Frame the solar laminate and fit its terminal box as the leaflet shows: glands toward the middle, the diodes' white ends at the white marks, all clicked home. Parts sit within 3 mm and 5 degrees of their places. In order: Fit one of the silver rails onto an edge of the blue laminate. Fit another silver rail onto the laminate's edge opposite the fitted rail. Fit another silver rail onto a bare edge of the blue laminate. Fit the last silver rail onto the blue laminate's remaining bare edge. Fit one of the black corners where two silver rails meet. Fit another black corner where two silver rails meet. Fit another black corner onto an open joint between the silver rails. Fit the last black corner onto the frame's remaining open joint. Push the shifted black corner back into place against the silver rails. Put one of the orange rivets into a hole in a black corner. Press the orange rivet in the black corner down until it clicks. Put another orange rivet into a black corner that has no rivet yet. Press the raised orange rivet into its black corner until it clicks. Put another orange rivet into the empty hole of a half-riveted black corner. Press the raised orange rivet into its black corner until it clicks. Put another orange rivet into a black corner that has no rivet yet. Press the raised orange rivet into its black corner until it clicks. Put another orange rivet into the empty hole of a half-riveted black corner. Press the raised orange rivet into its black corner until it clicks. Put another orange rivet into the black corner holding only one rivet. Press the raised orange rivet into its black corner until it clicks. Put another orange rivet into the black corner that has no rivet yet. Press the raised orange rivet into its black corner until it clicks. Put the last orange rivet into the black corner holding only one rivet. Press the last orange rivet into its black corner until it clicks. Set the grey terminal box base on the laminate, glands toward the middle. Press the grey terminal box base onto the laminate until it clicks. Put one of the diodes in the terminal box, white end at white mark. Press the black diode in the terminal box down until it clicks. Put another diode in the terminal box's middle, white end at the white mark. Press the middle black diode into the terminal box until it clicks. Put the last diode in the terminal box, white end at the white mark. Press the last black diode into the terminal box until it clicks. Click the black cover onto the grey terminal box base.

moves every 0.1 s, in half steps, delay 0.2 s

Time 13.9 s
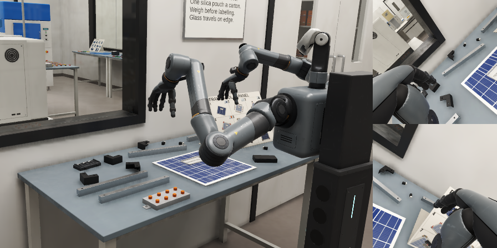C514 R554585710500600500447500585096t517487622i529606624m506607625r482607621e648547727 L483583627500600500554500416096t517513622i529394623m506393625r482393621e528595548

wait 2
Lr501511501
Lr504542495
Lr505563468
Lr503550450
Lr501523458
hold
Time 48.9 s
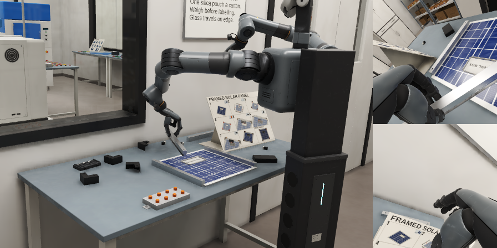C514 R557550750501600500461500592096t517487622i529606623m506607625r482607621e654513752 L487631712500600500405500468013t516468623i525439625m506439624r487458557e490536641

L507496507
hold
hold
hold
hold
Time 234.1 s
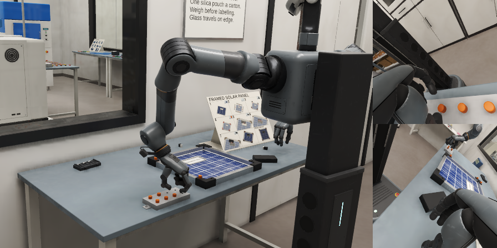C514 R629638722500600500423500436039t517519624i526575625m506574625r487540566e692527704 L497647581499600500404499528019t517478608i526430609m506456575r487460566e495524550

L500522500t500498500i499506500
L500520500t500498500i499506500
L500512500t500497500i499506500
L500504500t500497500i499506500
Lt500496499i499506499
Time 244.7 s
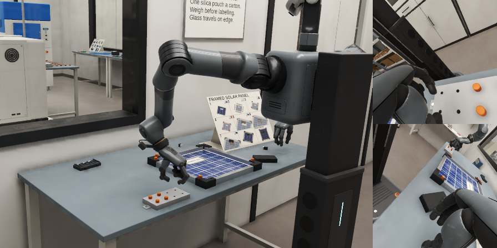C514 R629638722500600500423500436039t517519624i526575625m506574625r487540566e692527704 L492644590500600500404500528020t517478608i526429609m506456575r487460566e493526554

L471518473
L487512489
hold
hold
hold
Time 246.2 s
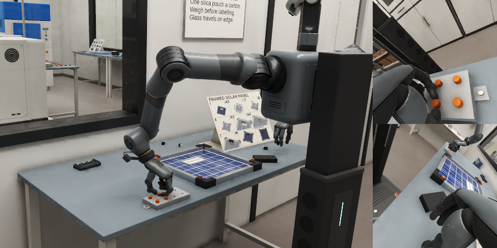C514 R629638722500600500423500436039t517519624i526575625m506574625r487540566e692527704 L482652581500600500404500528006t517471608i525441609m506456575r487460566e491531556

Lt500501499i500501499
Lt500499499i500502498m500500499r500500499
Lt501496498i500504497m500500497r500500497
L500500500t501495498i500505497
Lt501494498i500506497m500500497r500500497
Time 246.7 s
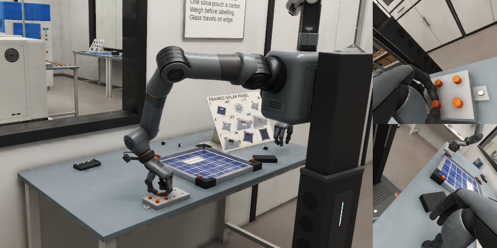C514 R629638722500600500423500436039t517519624i526575625m506574625r487540566e692527704 L482652581500600500404500528004t517470607i525444608m506456574r487460566e491531556

Lm500500497r500500497
L500498500t501497499i500504499m500500497r500500497
L500492500t501498500m500500497r500500497
L500486500i500503499m500500497r500499498
L500480500
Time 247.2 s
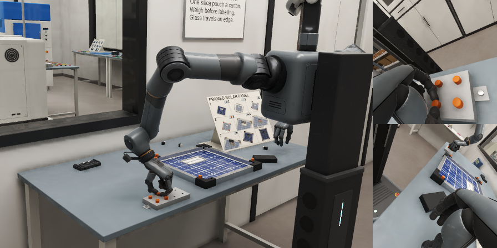C514 R629638722500600500423500436039t517519624i526575625m506574625r487540566e692527704 L482652581500600500404500528002t517469607i525444609m506456569r487459561e491531556

L502476502r500499500
L507470507500502500500
L518466514500504500500
L539470528500506500500
L563476544500508500500
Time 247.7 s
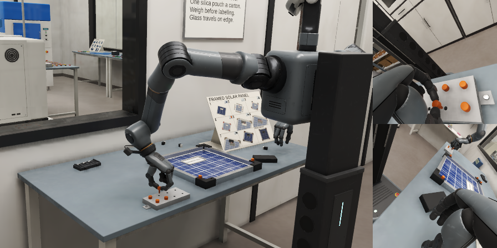C514 R629638722501600500423500436039t517519624i526575625m506574625r487540566e692527704 L483645582499600500404500529003t517469608i525444609m506456566r487458559e493527553

L582484560500512500500
L594490571500514500500
L598494573500516500500
L600498572500516500500m500500501e480520542
L600500572500516498500i500504498
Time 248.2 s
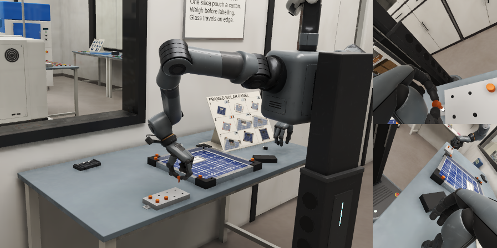C514 R629638722501600500423500436039t517519624i526575625m506574625r487540566e692527704 L503641597499600500408499539003t517469608i525444609m506456566r487458560e493525553

L594500571502514498500i500503499
L585502562502512500500i500503498
L569506551500508500500t501496498i500504498m500500499r500500499
L548514535500506500500t500497499i500503499
L528518521
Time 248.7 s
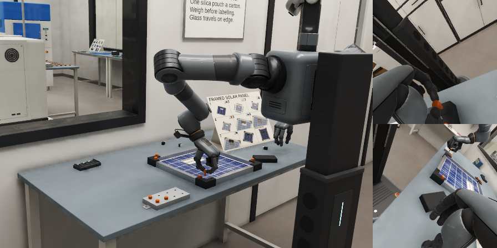C514 R629638722501600500423500436039t517519624i526575625m506574625r487540566e692527704 L528641615499600500414499551003t517469608i525444609m506456567r487458559e488534567

L511514507r500500501
Li500503498m500500501
hold
hold
hold
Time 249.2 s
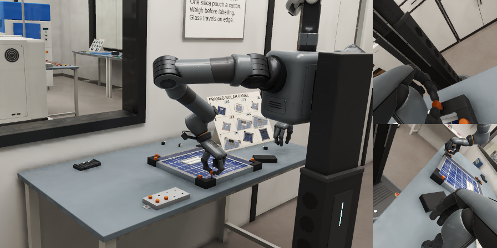C514 R629638722500600500423500436039t517519624i526575625m506574625r487540566e692527704 L533644619499600500415499552003t517469608i525444609m506456567r487458560e487539575

L498504500502500498500
L498508498
L498510496
L500510498
L500510500
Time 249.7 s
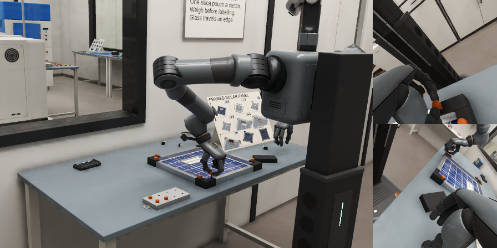C514 R629638722500600500423500436039t517519624i526575625m506574625r487540566e692527704 L533645619500600501415500552003t517469608i525444609m506456567r487458560e487539574

L500510500e499500512
L500510500e499500510
L500508500
L500506500
hold
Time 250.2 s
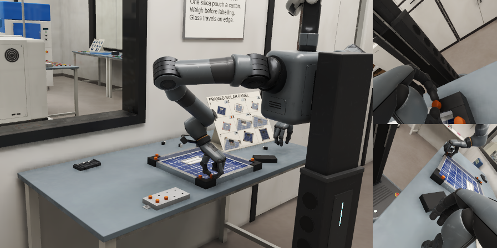C514 R629638722501600500423500436039t517519624i526575625m506574625r487540566e692527704 L533648619500600500415500552003t517469608i525444609m506456567r487458560e486540576

hold
hold
Lt501499499i500501499
L500502500t501500500i500501500
L500500500t500501500i500499500
Lt500502500i500498500
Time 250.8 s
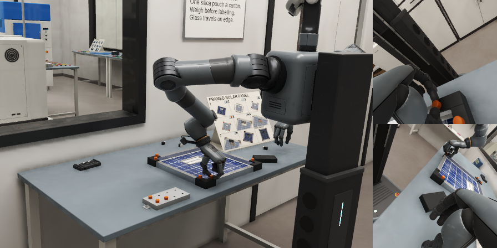C514 R629638722500600500423500436039t517519624i526575625m506574625r487540566e692528703 L533648619500600501415500552003t517469607i525444609m506456567r487458560e486541576

L500498500i500497500
L500496500t500503500i500497500
L500488500t500507501i501490500m500500503r500501503
L502480498t500509500i501488499m500500505r500501505
L509482491t500505500i501490500m500500505r500501505
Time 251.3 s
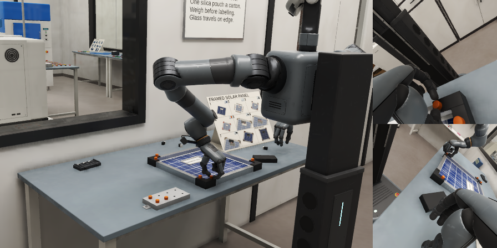C514 R629638722500600500423500436039t517519624i526575625m506574625r487540566e692528703 L533648619500600501415500552009t517473608i525440609m506456567r487458560e486541576

L515488486500500498500m500500504
L519496484r500500502
L517502486t500499500m500500502
L509512491r500500501
L504520498
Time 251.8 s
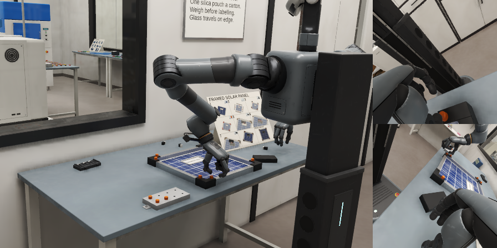C514 R629638722500600500423500436039t517519624i526575625m506574625r487540566e692528703 L536645616501600501415500552021t517479608i526429609m506456574r487460566e487539573

L500524502
L500526502t500500501
L502524500
hold
L502520496
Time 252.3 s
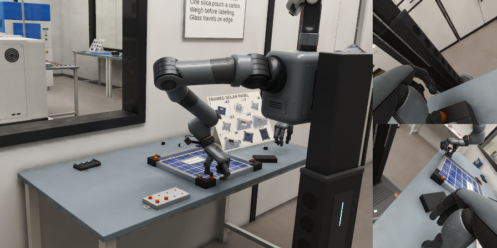C514 R629638722500600500423500436039t517519624i526575625m506574625r487540566e692527704 L536648617499600501415498552018t518477604i526429609m506456575r487460566e487541574

Lt498502504
L504516496
L503498494t498503505
L503478492t497504506
L502472496t498503505
L498476496t500500501
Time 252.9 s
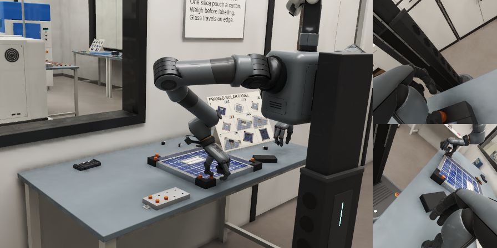C514 R629638722500600500423500436039t517519624i526575625m506574625r487540566e692528704 L536647616499600501415498552019t518478606i526429609m506456575r487460566e487540574

L489484489t501498498
L476492478
L458498462t501499498
L442500447
L425504435
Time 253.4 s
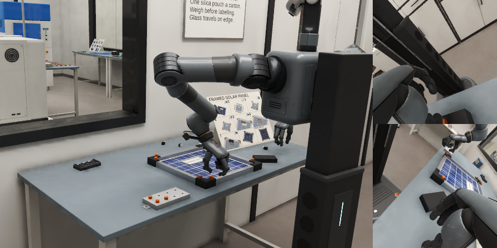C514 R629638722500600500423500436039t517519624i526575625m506574625r487540566e692528703 L534642613501600501415500552020t517479609i526429609m506456575r487460566e487536569

L416508428
L412510422
L412512422
L412512424498500502500
L416510426
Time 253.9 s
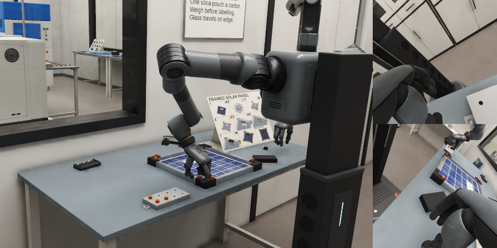C514 R629638722500600500423500436039t517519624i526575625m506574625r487540566e692528703 L514643596501600501415501552020t517479608i526429609m506456575r487460566e492528555

L425508433
L438508444
L456510462
L472510477
L485506489
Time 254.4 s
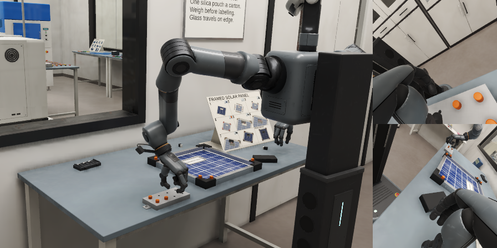C514 R629638722500600500423500436039t517519624i526575625m506574625r487540566e692528703 L493646577501600500415500552020t517479608i526429609m506456575r487460566e495525549

L496502496
hold
hold
hold
L500506500t500498500i500503500
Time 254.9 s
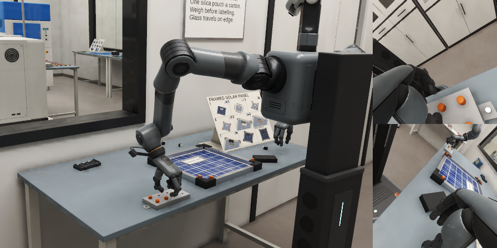C514 R629638722500600500423500436039t517519624i526575625m506574625r487540566e692528703 L489647574500600500415500552020t517479608i526429609m506456575r487460566e495525550

L500512500t500496500i500505500e495504509
L500518500t500496500i500505500e491506515
L498520502500500502500t500497500i500505500
L500518500t500498500i500505500
L502510498t500498500i500505500
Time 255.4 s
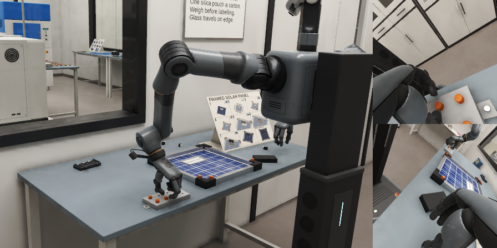C514 R629638722500600500423500436039t517519624i526575625m506574625r487540566e692527704 L489650574500600500415500552014t517475608i526434609m506456575r487460566e494526551

Lt500497500i500505500
L500502500t500497500i500505500
Lt500497500i500505500
Lt500497500i500506500
Lt500496500i500505500
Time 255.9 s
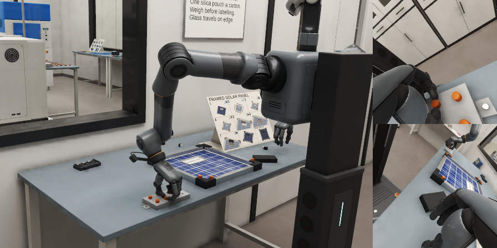C514 R629638722500600500423500436039t517519624i526575625m506574625r487540566e692527704 L490652574500600500415500552006t517471608i525441609m506456575r487460566e493528553

Lt500500499i500501499
Lt501498498i500503497m500500498r500500498
Lt501495497i500505496m500500497r500500497
Lm500500497
Lt501494498i500507497m500500497r500500497
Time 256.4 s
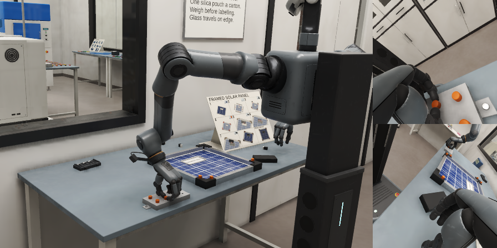C514 R629638722500600500423500436039t517519624i526575625m506574625r487540566e692527704 L490652574500600500415500552003t517470607i525444609m506456574r487460565e493528553

L500498500m500500497r500500497
L500492500m500500497r500500497
L498486500m500500497r500500497
L498480502t501494498m500500497
L500476504m500500497r500499497
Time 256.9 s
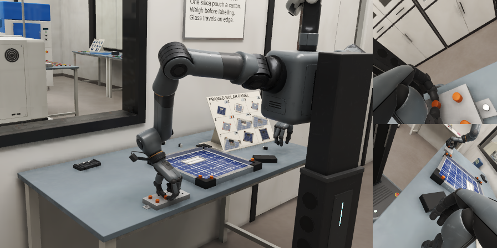C514 R629638722500600500423500436039t517519624i526575625m506574625r487540566e692527704 L490651573500600500415500552002t517469607i525445609m506456569r487459561e493527552

L505468510
L512462519500502500500m500500497
L526464542m500499498r500499499
L543470566500504500500
L557480589500506500500
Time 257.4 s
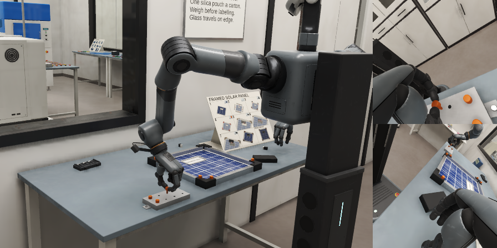C514 R629638722501600500423500436039t517519624i526575625m506574625r487540566e692527704 L491643577499600500415499553002t517469607i525445609m506456564r487458557e496523549

L566488602500506498500
L569494610500506498500
L569496608500506500500e471532569
L571498605500508500500
L573498605502508500500
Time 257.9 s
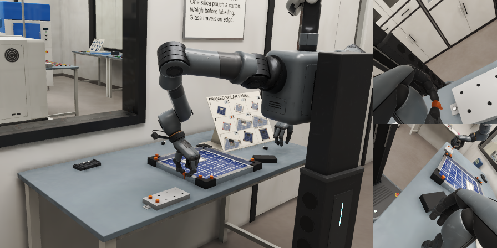C514 R629638722501600500423500436039t517519624i526575625m506574625r487540566e692527704 L508639603499600500418500557003t517469607i525445609m506455564r486458557e491527557

L578500601502508500500
L582500598502508500500e491542593
L590500592500508498500e498536601
L595500585500508498500
L600500576502508500500
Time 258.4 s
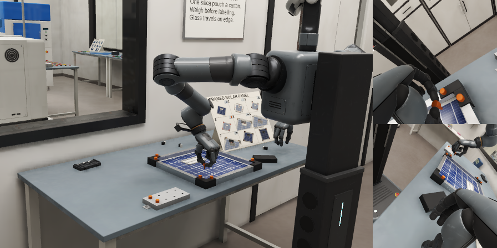C514 R629638722501600500423500436039t517519624i526575625m506574625r487540566e692527704 L528639630499600500423499563003t517469607i525445609m506455564r486458557e486538580

L605500570502508500500
L609498569502506500500e534534599
L607500568502506500500e544530600
L607500566502506498500e554532595
L605500566502506498500e561532588
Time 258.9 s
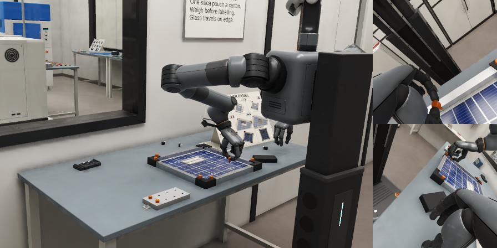C514 R629638722501600500423500436039t517519624i526575625m506574625r487540566e692527704 L557639651499600500427499569003t517469607i525445609m506455564r486458557e491548608

L592506557502506500500e562528576
L577510549
L551518531
L528524517
L511518507
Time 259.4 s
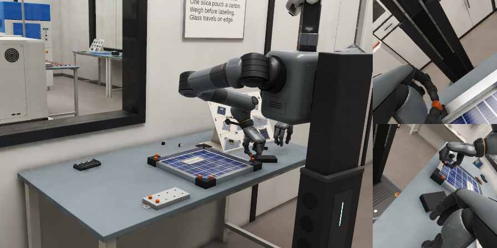C514 R629638722500600500423500436039t517519624i526575625m506574625r487540566e692527704 L581641666499600500431499572003t517469607i525445609m506455564r486458557e507556630

L502506500500502498500
L498500498
L498500500500500500500
L500500500
L500502496
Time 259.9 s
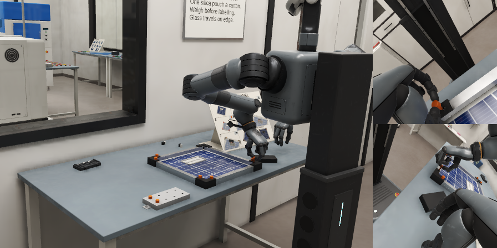C514 R629638722500600500423500436039t517519624i526575625m506574625r487540566e692527704 L583644668500600500431500572003t517469607i525445609m506455564r486458557e511559633

L499504494
L498508496
L500508498
L500510500
L500510500
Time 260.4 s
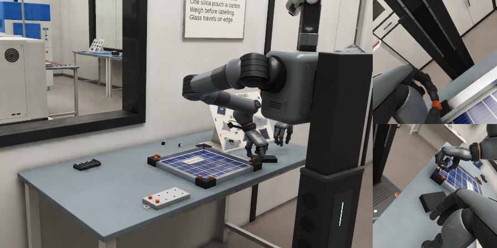C514 R629638722500600500423500436039t517519624i526575625m506574625r487540566e692527704 L583645667499600500431499572003t517469607i525445609m506455564r486458557e511560633

L500508500
L500508500
L500508500
L500508500
hold
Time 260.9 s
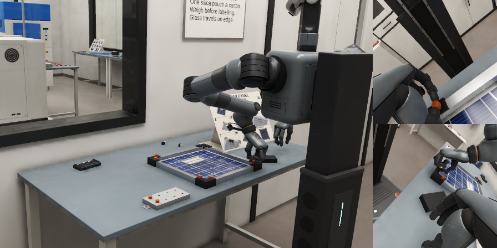C514 R629638722500600500423500436039t517519624i526575625m506574625r487540566e692527704 L583647667499600500431499572003t517469607i525445609m506455564r486458557e512561633

hold
hold
L500502500t501497499i500504498
Lt501500500i500501500
Lt500501500i500499500
Lt500502500i500498500
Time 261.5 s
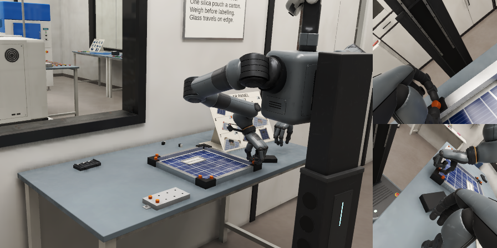C514 R629638722500600500423500436039t517519624i526575625m506574625r487540566e692527704 L583648667499600500431499572003t517469607i525445609m506455564r486458557e512562633

L500498498t500502500i500498500
L500494498t500503500i500497500
L500486500t500508501i501489500m500501504r500501504
L500482498t500510501i501487499m500501507r500501505
L505484491t500505500m500501507r500501505
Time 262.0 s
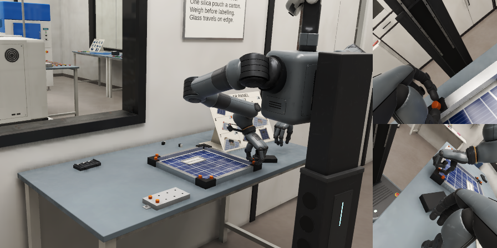C514 R629638722500600500423500436039t517519624i526575625m506574625r487540566e692527704 L583648667499600500431499572007t517472607i525442610m506455564r486458557e512562632

L512490483t500500499m500500506r500501505e496490500
L514496480m500500504r500501505
L512502483m500500503
L507510489
L504518498
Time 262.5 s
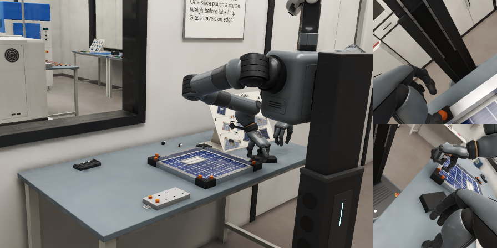C514 R629638722500600500423500436039t517519624i526575625m506574625r487540566e692527704 L585645664499600500431499572020t517479607i526429609m506456573r487460565e511560632

L500524502
L500526502t500500501
L500526498t500501502
hold
L502520496
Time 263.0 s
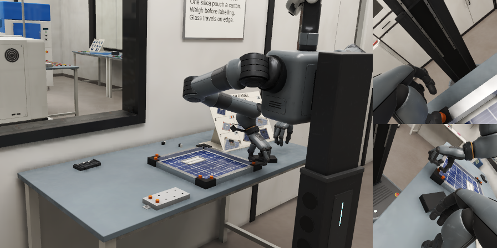C514 R629638722500600500423500436039t517519624i526575625m506574625r487540566e692527704 L586648664499600501431498572018t518477604i526429609m506457575r487460566e512561632

Lt499503504
L502516496t498503505
L501498494t498504505
L501478492t498504506
L500472496t498504505
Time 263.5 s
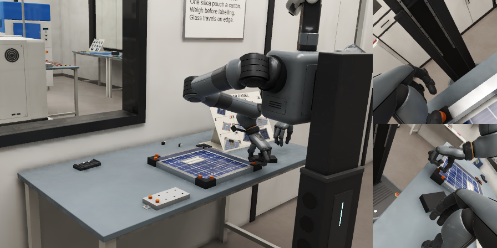C514 R629638722500600500423500436039t517519624i526575625m506574625r487540566e692527704 L586648664498600502431497572018t518477605i526429609m506457575r487460566e512561633

L496474496t500500501
L484486485t501498498e483484490
L469492475500498498500e472482479
L448496459500492498500
L428498443500488500500
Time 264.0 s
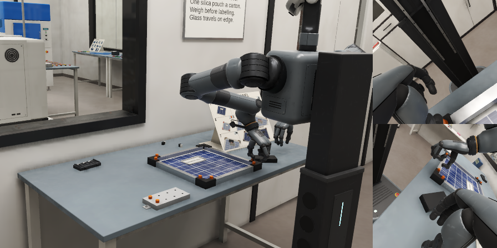C514 R629638722500600500423500436039t517519624i526575625m506574625r487540566e692527704 L584642661499600501431499572021t517480609i526429609m506457575r487460566e509558631

L412500428498486500500
L402502421498482500500e435462396
L397502418500480500500
L400502420500480500500
L400502420498478500500
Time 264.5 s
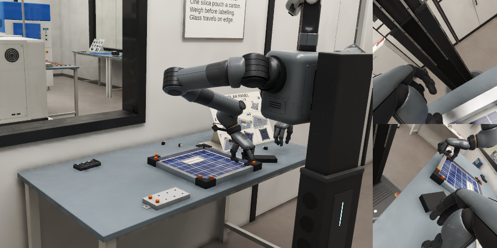C514 R629638722500600500423500436039t517519624i526575625m506574625r487540566e692527704 L562642644500600500422500562020t517479608i526429609m506457575r487460566e493551610

L398502420498476500500e482446381
L395502418500476500500
L398502420500476502500
L398504420498474502500
L398504420498474500500
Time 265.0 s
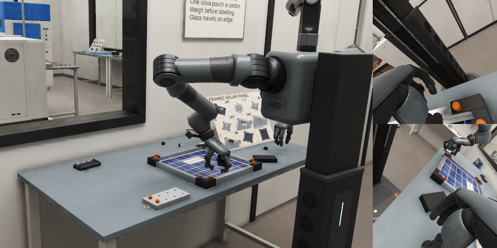C514 R629638722500600500423500436039t517519624i526575625m506574625r487540566e692528703 L535642621500600501410500544020t517479608i526429609m506457575r487460566e486538577

L398502420498476500500
L398502420498476500500
L396504420498478502500
L396504420498478502500
L398502420500480500500
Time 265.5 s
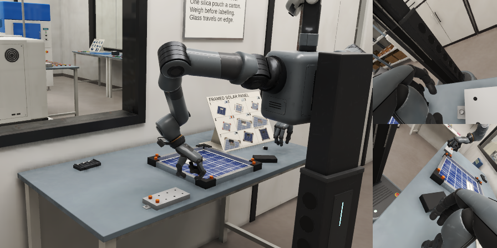C514 R629638722500600500423500436039t517519624i526575625m506574625r487540566e692528703 L507643599500600500402500522020t517479608i526429609m506457575r487460566e492527555

L400502422500482500500
L408506429498484500500
L424510441498488500500e493508511
L448516459
L470518477500498502500
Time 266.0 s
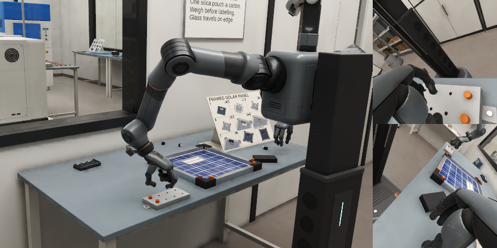C514 R629638722500600500423500436039t517519624i526575625m506574625r487540566e692528703 L481644578500600500400500505020t517479608i526429609m506457575r487460566e495525550

L487512487
hold
hold
L502500500
Lt500498499i500503500
